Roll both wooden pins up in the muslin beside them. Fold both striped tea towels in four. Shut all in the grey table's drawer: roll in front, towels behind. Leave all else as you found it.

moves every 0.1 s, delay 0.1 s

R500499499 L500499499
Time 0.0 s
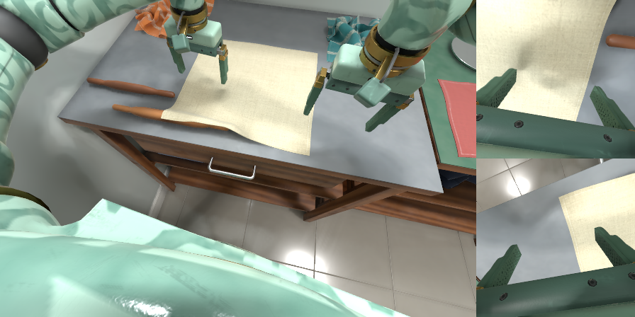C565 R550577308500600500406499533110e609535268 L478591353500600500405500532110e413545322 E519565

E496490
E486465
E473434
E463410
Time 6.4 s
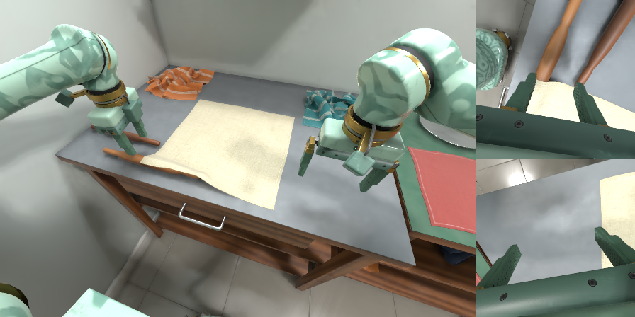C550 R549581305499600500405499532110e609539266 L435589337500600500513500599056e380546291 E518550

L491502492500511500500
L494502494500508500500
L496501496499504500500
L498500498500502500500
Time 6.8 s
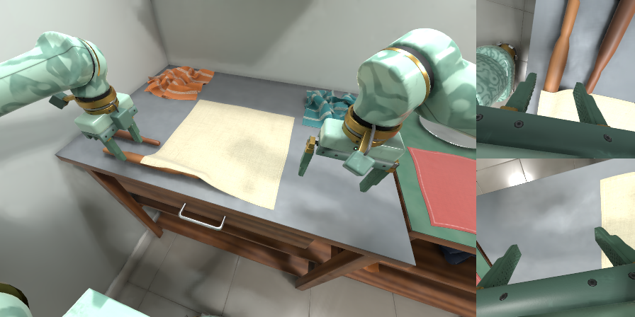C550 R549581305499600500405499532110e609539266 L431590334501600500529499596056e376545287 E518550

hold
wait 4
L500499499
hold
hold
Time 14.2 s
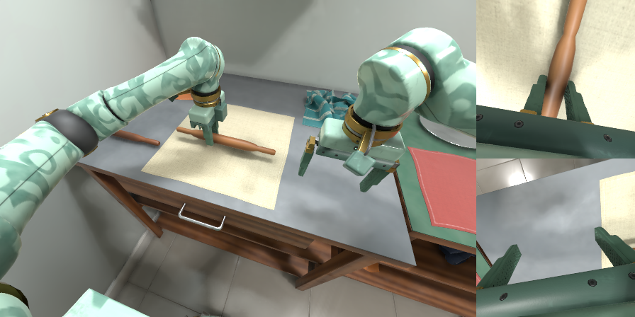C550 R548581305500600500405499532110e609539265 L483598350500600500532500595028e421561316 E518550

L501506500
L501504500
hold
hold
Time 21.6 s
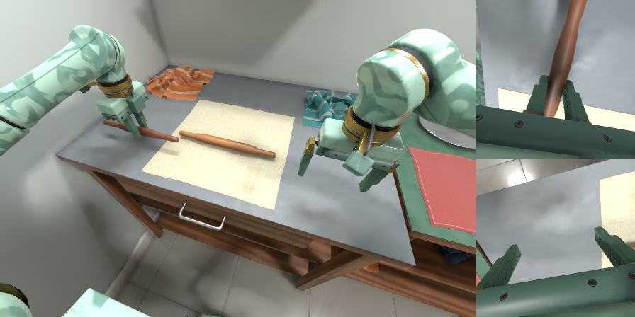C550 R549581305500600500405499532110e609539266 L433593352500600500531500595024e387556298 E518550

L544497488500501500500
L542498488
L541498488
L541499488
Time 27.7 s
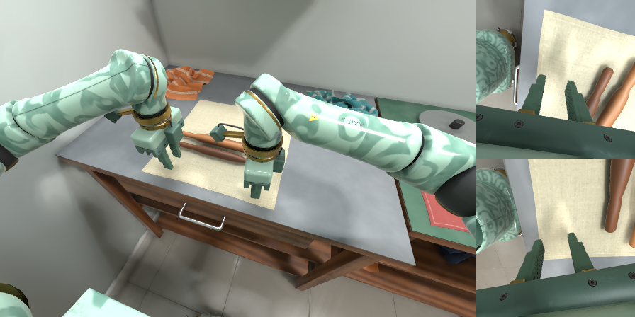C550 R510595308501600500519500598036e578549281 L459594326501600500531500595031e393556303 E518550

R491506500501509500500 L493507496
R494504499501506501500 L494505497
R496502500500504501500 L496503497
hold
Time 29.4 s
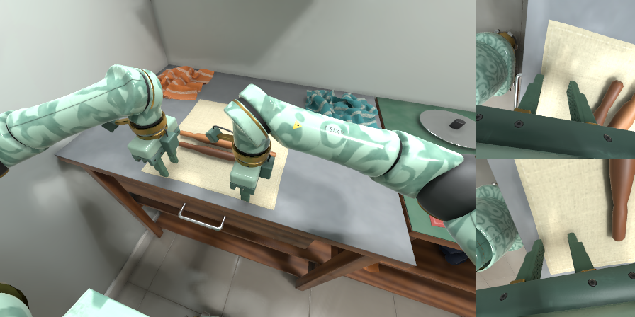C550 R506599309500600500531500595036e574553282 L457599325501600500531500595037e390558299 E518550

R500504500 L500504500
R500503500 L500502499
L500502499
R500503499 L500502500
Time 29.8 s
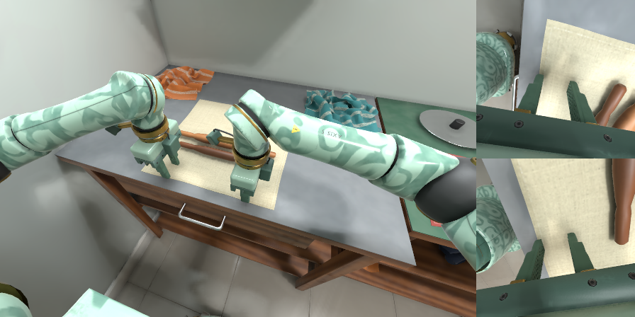C550 R506601309500600500531500595036e574554282 L457602326501600500531500595037e390560299 E518550

hold
hold
R501503502500500499497 L501501502500500500497
R502502504 L502501505
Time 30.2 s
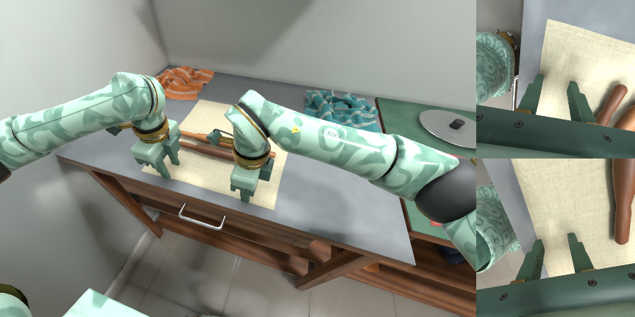C550 R506601309500600500531500595036e574554282 L457602326501600500531500595037e390560299 E518550

R502502506500500500497 L502501506500500500497
R502501506 L502501506
R502501504500500500497 L501501504500500500497
hold
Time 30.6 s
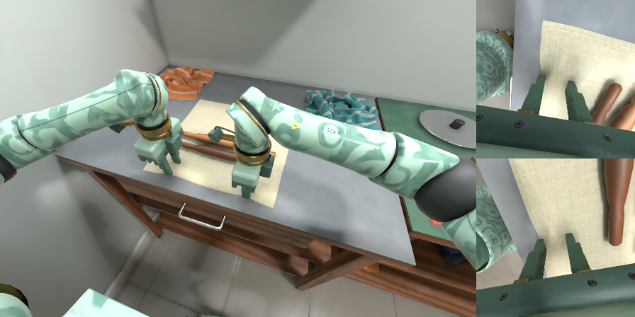C550 R507601311500600500531500595027e573553282 L457602328501600500531500595028e392560300 E518550

R501501501500500500497 L500501501501500500497
hold
R500501500500500500497 L500501500500500501497
hold
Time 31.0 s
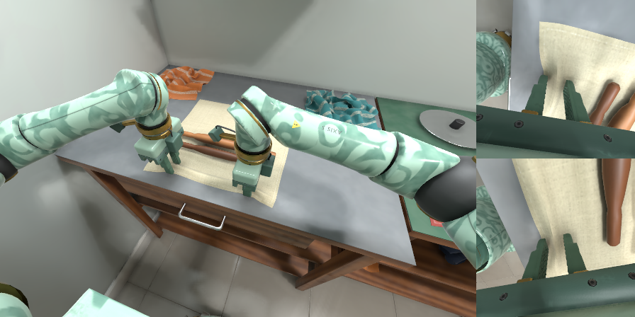C550 R507601312500600500531500595021e573553282 L457602328501600500531500595023e392560300 E518550

R500501500500500499497 L500501500500500500497
hold
R500501500500500500497 L500501500500500500497
hold
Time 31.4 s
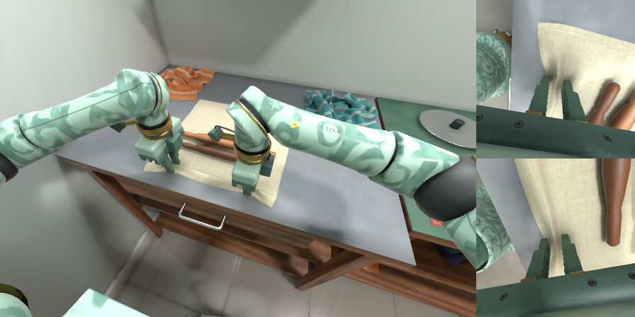C550 R507601312500600500531500595016e573553282 L458602328500600500531500595017e392560301 E518550

R500501499500500500497 L500501500500500500497
hold
R500501500500500500497 L500501499500500500497
R501501501500500500495 L500501500500500500494
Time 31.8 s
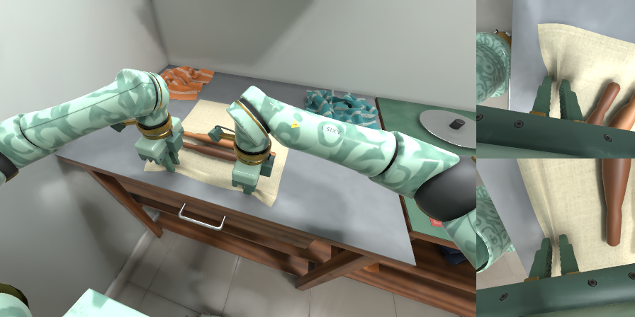C550 R507601312500600500531500595010e573553282 L458602328500600500531500595011e392560301 E518550

R501501502500500500496 L500501502
R501501503500500500497 L501501503500500500497
R501501503 L501501504
R501501503 L501501503
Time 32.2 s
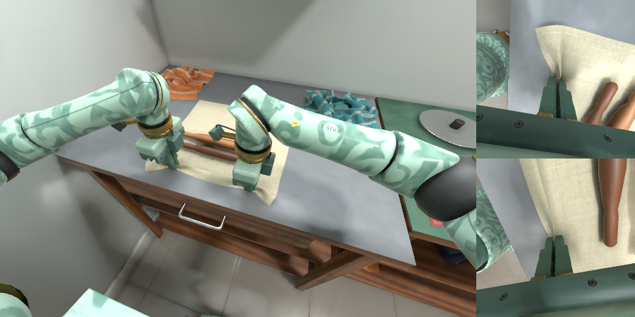C550 R507601313500600500531500595002e573553282 L458602329500600500531500595003e392561301 E518550

R501501502501500499497
L500501500501499500497
R501501500500500500500
L500501500500500500500
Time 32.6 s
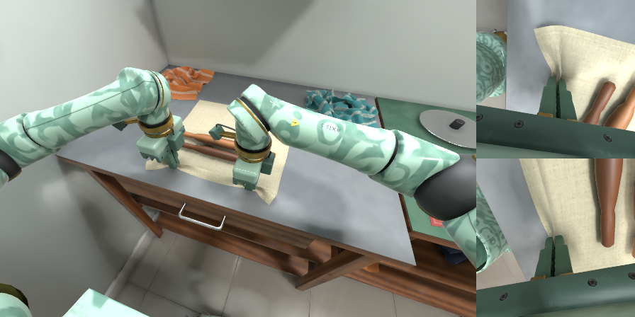C550 R508601313500600500531500595002e573553282 L458602330500600500531500595003e393561301 E518550

hold
hold
R500496501 L500497501
R501491502 L501492502
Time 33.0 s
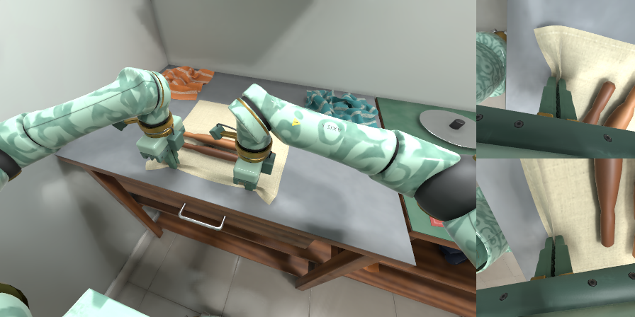C550 R508601313500600500531500595002e573553282 L458602330500600500531500595003e393561301 E518550

R502485504 L501485504
R502480506 L502479506
R502479508 L503479508
R503481509 L503481509
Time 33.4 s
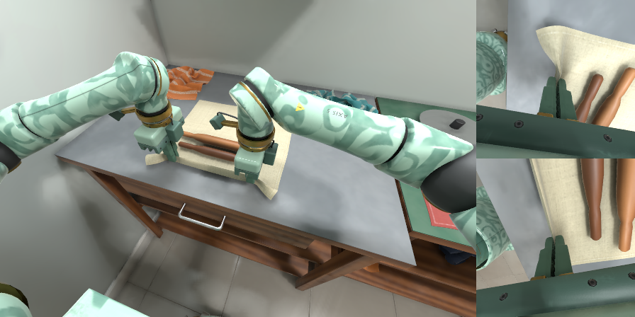C550 R508594315500600500531500595002e573549283 L459595332500600500531500595003e394557303 E518550

R504485510 L503485509
R504487511 L504487511
R504490513 L505490513
R505491515 L505491515
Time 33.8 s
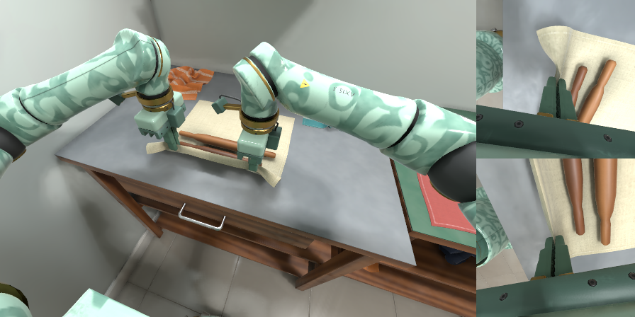C550 R510588320500600500531500595002e573543283 L460589336500600500531500595003e396554306 E518550

R505493516 L505493516
R505495516 L506494516
R505498516 L505498516
R506500517 L505500516e513506506
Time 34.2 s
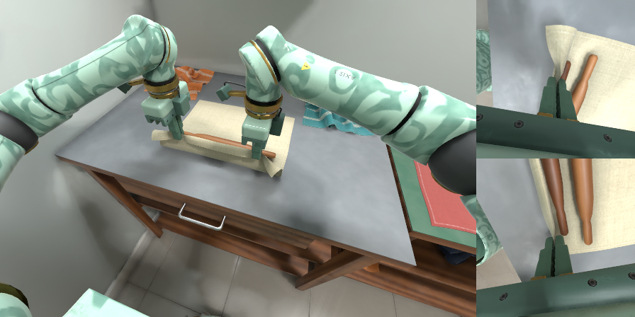C550 R512586327500600500531500595002e571540284 L462587343500600499531500595003e401552310 E518550

R506502517 L505502517
R505503516 L506503516
R505503515 L506503515
R505503514 L505503514
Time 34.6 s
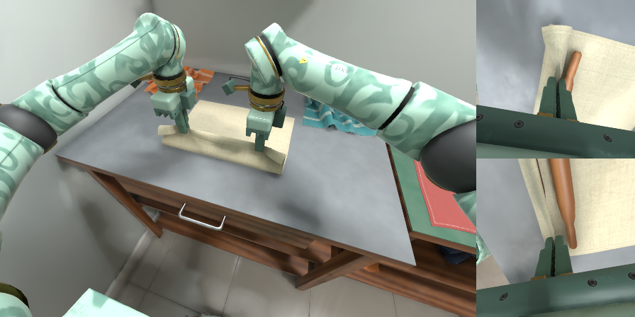C550 R514587334500600500531500595002e568539284 L465588350500600499531501595003e406554312 E518550

R504504513 L504504514
R504505513 L504505513
R504506512 L504506512
R504507511 L504506511
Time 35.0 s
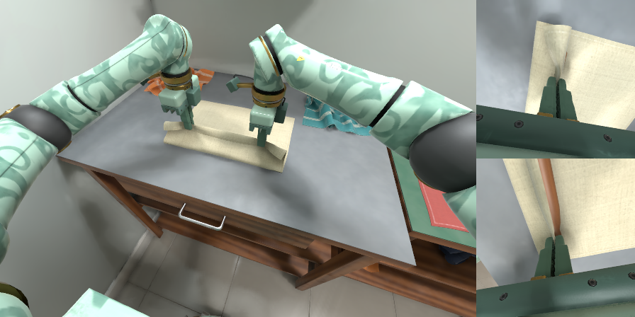C550 R516589340500600500531500595002e565539285 L466590356500600499531501595003e411556314 E518550

R503507511 L504506510
R503506510 L503506509
R502504506 L502504507
R502503504 L502502504
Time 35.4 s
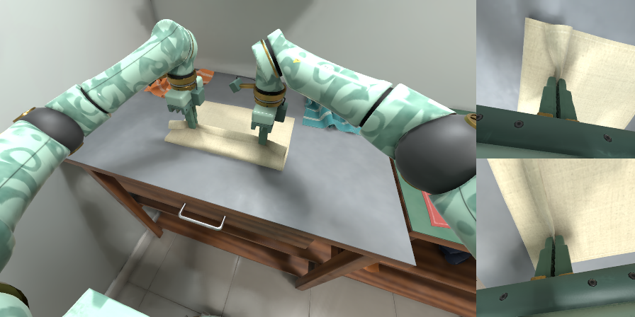C550 R518592344500600500531500595002e561540285 L468593360500600500531500595003e415558315 E518550

R501501502 L501501502
hold
hold
L500499499
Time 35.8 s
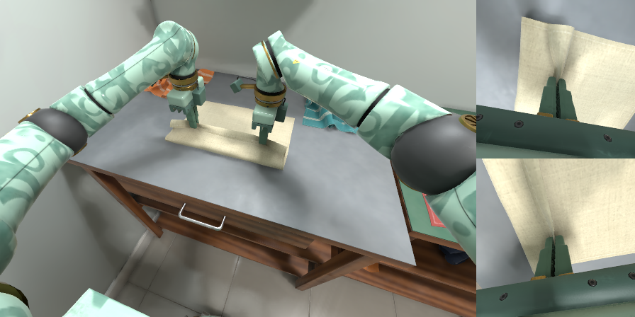C550 R518593345500600500531500595002e560540285 L468594361500600500531500595003e416559315 E518550

hold
hold
hold
R500499499500500500520 L500499499500500500520
R500500500
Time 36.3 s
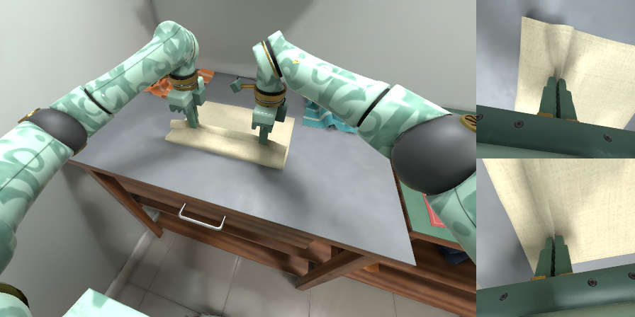C550 R518593345500600500531500595002e560540285 L468594361500600500531500595003e416559315 E518550

L500499500
L500500500
hold
hold
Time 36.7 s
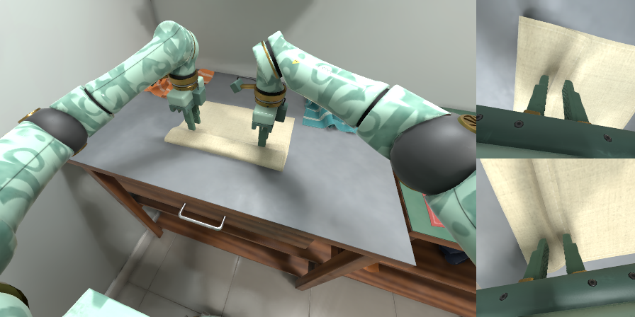C550 R518593345500600500531500595022e559540285 L468594361500600500531500595023e416559315 E518550

R501500502501500500500 L501500502501500499500
R502501506503500499500 L502501506503500499500
R503501510506500498500 L504501510506500498500
R504501512508500498500 L505501513508500498500
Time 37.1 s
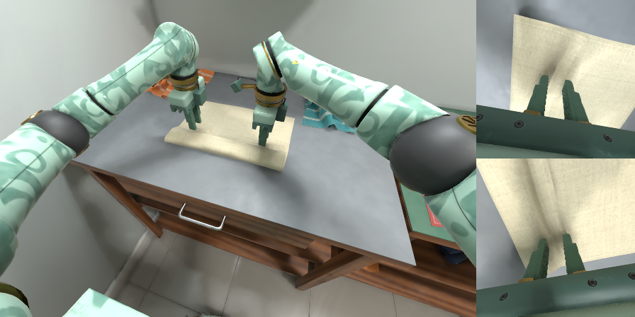C550 R519593347501600503531497595022e559540285 L469594363501600502531497595023e417560315 E518550

R505502513508500498500 L505502513508500497500
R505503512507500498500 L504503512508500497500e505514496
R504503511507500497500 L503503510507500498500
R503503510507500497500 L503503509507500498500
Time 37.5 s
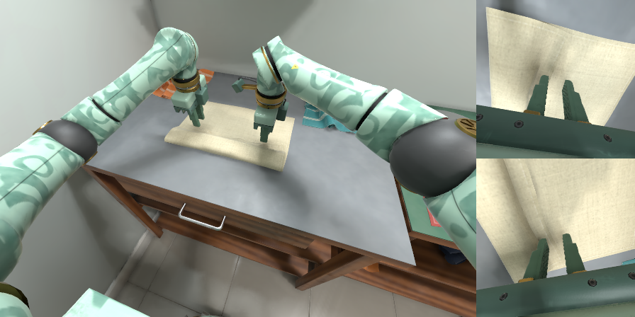C550 R521595352504599513531486594022e560541285 L471596369505599513531486594023e419564314 E518550

R503502509507500498500 L503502509507500498500
R502502509506500498500 L503502509506500498500
R503499508505500498500 L503498508505500498500
R503495507505500499500 L503495507505500499500
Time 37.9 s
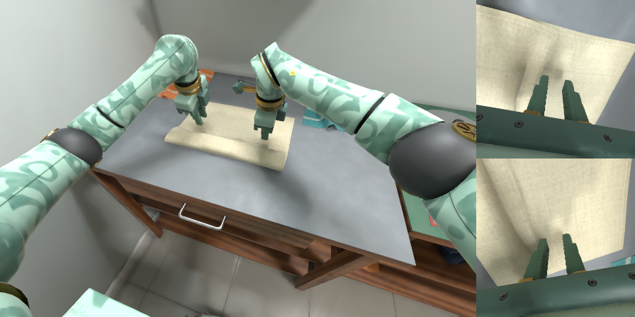C550 R522596356508597522530477593022e560543285 L472597373508597522530477593023e420568313 E518550

R502490506505500499500 L502491506505500499500
R502487506504500499500 L502487505504500499500
R502487505503500499500 L501486504503500499500
R501488503502500499500 L501488503502500499500
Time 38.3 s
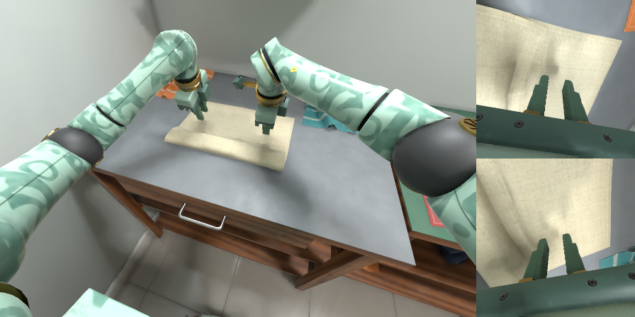C550 R523592359509596528530471591022e561541285 L473593376509596528530471591023e420568313 E518550

R501492502 L501492502
R500496500501500500500 L500496501501500500500
L500499500
hold
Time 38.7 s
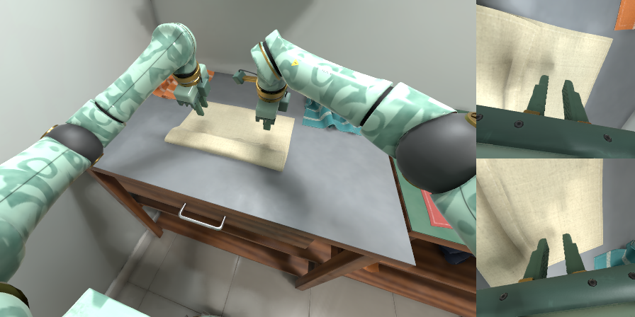C550 R523590360510595529529469590022e561539285 L473590376510595529530469590023e421566314 E518550

hold
hold
B502500501
B504500501
R500500500 B506500500
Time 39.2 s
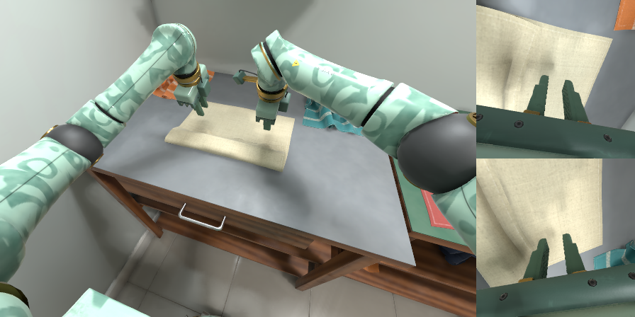C550 R523589360509595530530469590022e561540285 L473590377510595530530469590023e421567314 E518550

B508500500
B510501500
B511501500
B513501500
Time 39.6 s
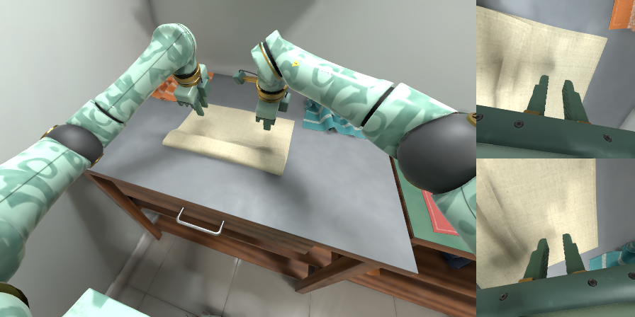C550 R523590360509595530530469590022e561540285 L473591376509595529530469590023e420567313 E518550

B514501500
B516501500
B517501500
B518501500
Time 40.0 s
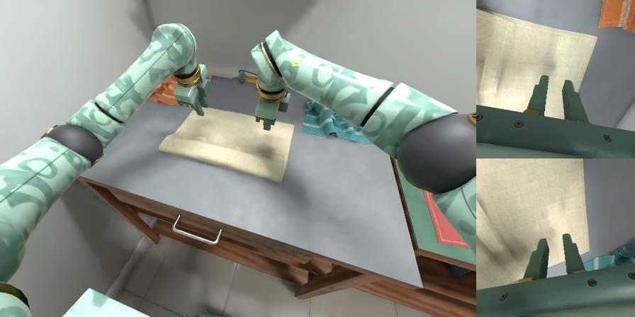C550 R523590360510595530530469590022e561540284 L473591377510595529530469590023e420567313 E518550

B518501500
B519501500
B519501500
B519501500
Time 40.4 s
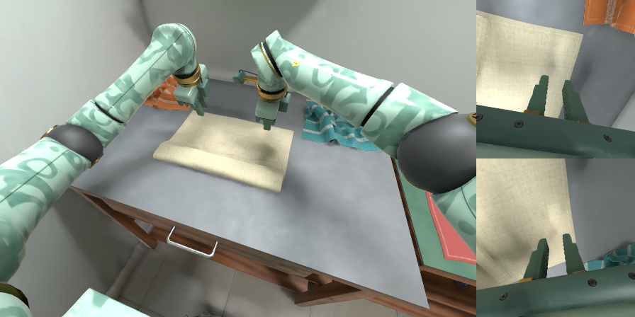C550 R523590360509595530530469590022e561540284 L473591377510595529530469590023e420567313 E518550

B519501500
B519501500
B518501500
B517501500
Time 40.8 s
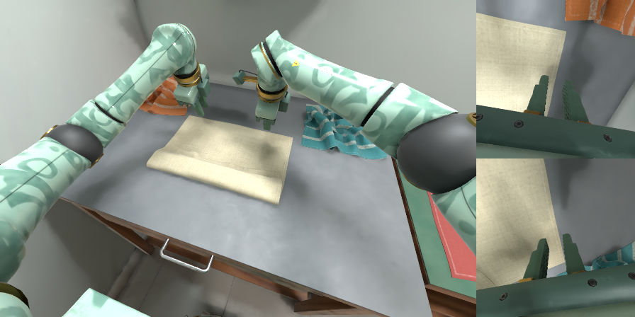C550 R523590360509595529530469590022e561539284 L473591376509595529530469590023e420567313 E518550

B515501500
B514500500
B513500500
B511501500
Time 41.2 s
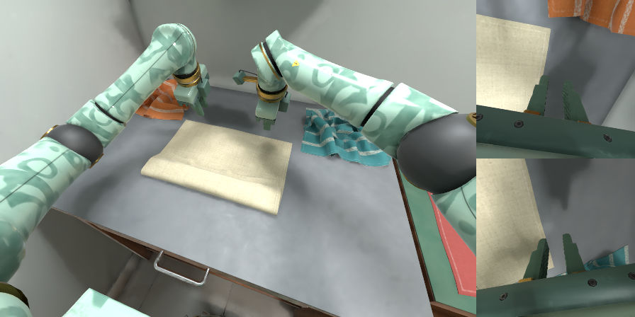C550 R523590360510595529530469590022e561540285 L473591376510595529530469590023e420567313 E518550

B509501500
B508500500
B506500500
B504500500
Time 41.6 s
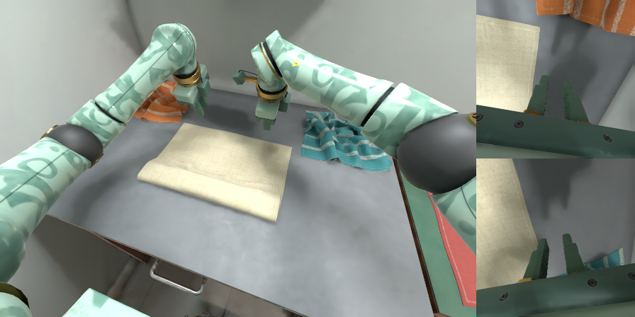C550 R523590360509595529530469590022e561540285 L473591376510595529530469590023e420567314 E518550

hold
hold
hold
R499500497498500501514 L500500497498500501514
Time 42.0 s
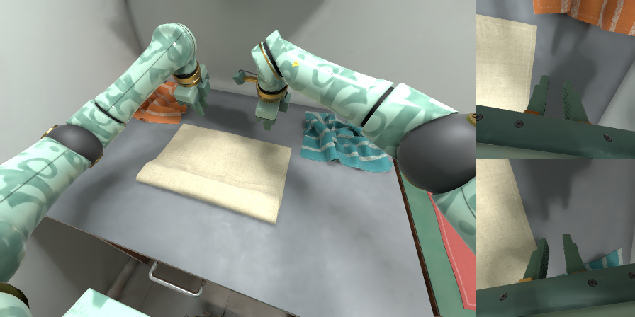C550 R523590360509595529530469590022e561540285 L473591376509595529530469590023e420567314 E518550

R499502494496500501500 L499502494496500501500
R499504490494500502500 L498504490494500502500
R498505487491500503500 L497506487491500503500
R497507484489500504500 L498507484489500504500
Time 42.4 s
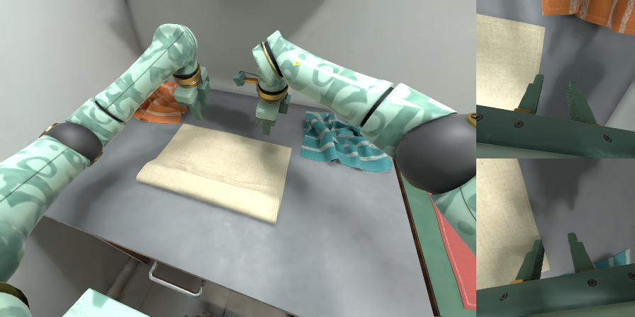C550 R523591357507597523530476592036e561540285 L473592374507597523530476592037e421566314 E518550

R497508483488500504500 L498508483488500504500
R497509483489500503500 L497508483489500503500
R497508484490500503500 L497508485490500503500
R497508487492500503500 L498508488492500503500
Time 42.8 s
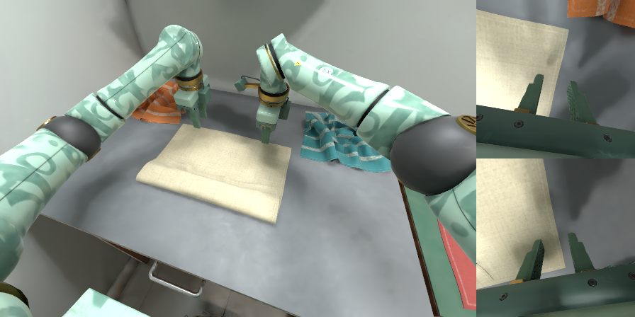C550 R521595350502600507531492595036e559540285 L472596367502600507531492595037e421563315 E518550

R498508491494500502500 L499508491494500502500
R499508495 L499508494
R500507497 L499508497
R500507498 L500507499
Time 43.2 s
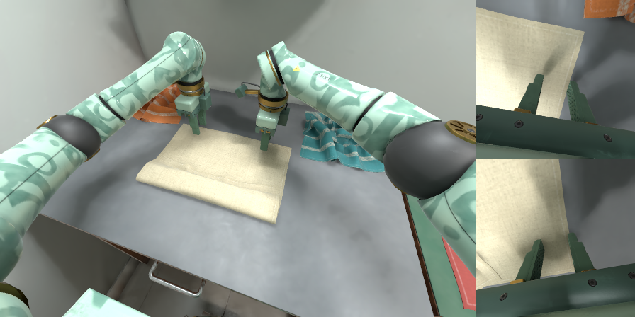C550 R521598347500600500531500595036e558542285 L471600364500600500531500595037e421563316 E518550

R500508498 L500507499
R500506499 L499506499
R500504500 L500504499
L500501499
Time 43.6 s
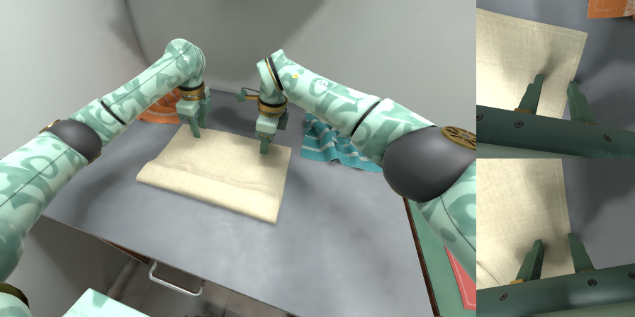C550 R521601347500600500531500595036e559544285 L471602364500600500531500595036e421565315 E518550

R500501499
hold
hold
R500501499500500500497 L500501499500500500497
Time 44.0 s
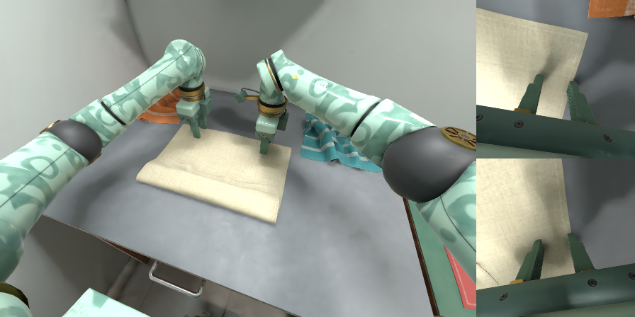C550 R521601347500600501531499595036e559544285 L471602364500600500531500595037e421565315 E518550

R500501498 L500501498
R499501497499500500497 L499501497500500500497
R499501497
R499501497500500500497 L499501498500500500497
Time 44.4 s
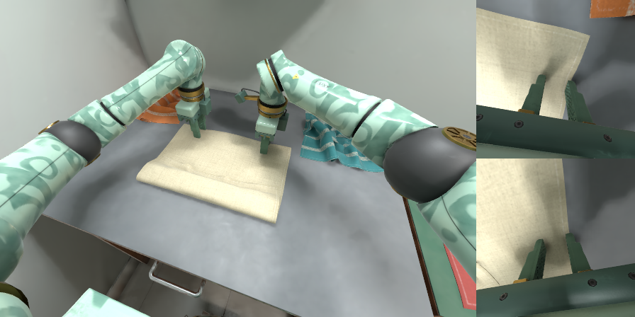C550 R521601347500600500531500595031e559544285 L471602363500600500531499595031e420565315 E518550

L499501497
R499501498500500500497 L499501497499500500497
R499501497 L499501497
R499501497499500500497 L499501498500500500497
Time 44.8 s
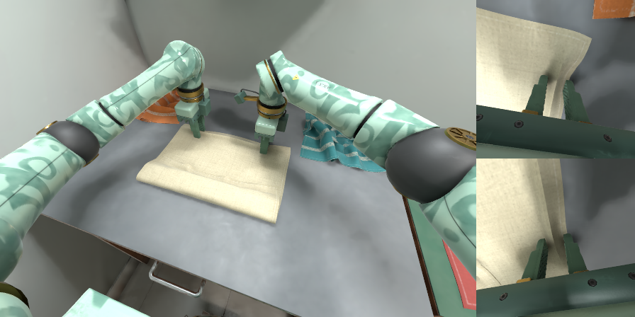C550 R520601346500600501531499595025e560544285 L471602362500600500531500595025e419565314 E518550

R500501497 L499501498
R500501498500500500497 L499501497500500500497
R500501498
R499501497500500500497 L500501497500500500497
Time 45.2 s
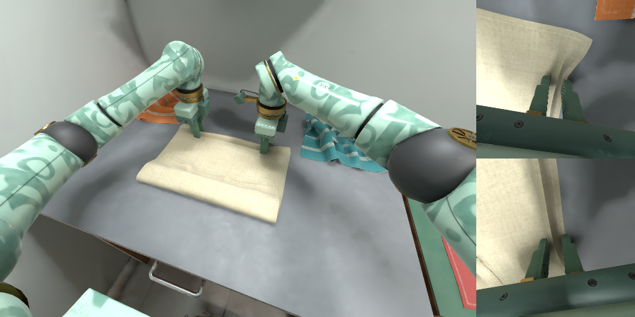C550 R520601345500600501531499595019e561545285 L470602362500600501531499595019e419565314 E518550

R499501497 L499501497
R499501497499500500497 L499501497499500500497
hold
R499501497500500500497 L499501498500500500497
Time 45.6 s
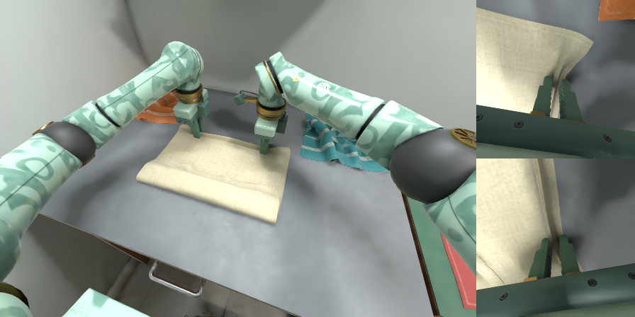C550 R520601344500600500531500595014e562545285 L470602361500600500531500595013e418565314 E518550

L499501497
R500501497500500500497 L499501497500500500497
R500501497
R500501498499500500497 L500501498500500501497
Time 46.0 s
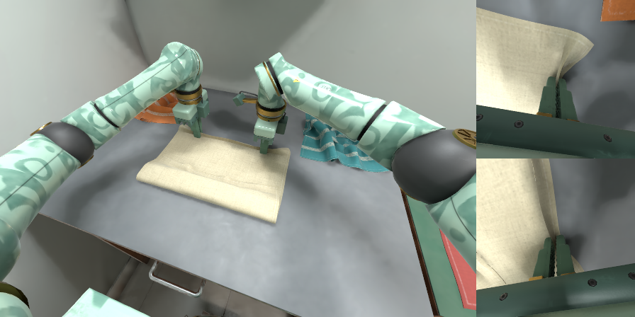C550 R520601344500600501531499595005e563545285 L470602360501600500531499595003e417565314 E518550

hold
hold
L499501500499500500507
hold
